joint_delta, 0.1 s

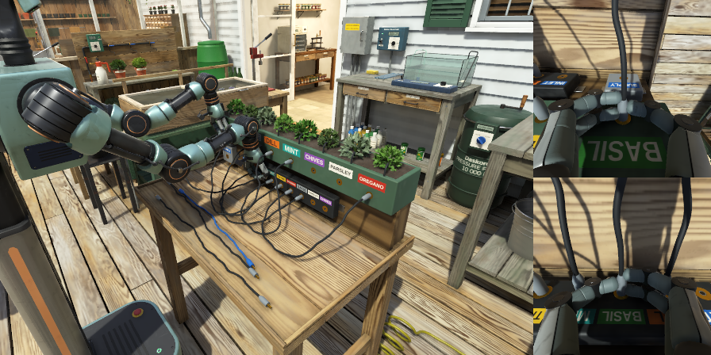R joints 43 -11 58 -9 -89 -87, 674 -142 50, 22 0 -98, -5 100 -1, 5, tips 0 -12 130, 12 9 131, -12 10 132. L joints 52 -14 64 -11 -105 -86, 675 116 167, 19 0 -98, 4 100 1, 5, tips 0 13 129, 12 -8 130, -12 -10 130. Torso joints 708. Base. Camera -3 -1005 629, 56 68 -47, 76 -65 -3

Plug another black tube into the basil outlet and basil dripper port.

R502501495501502501496t500497499i500506499m500505497 L524505455509522507495t500482488i500515490m500517490 B500500500
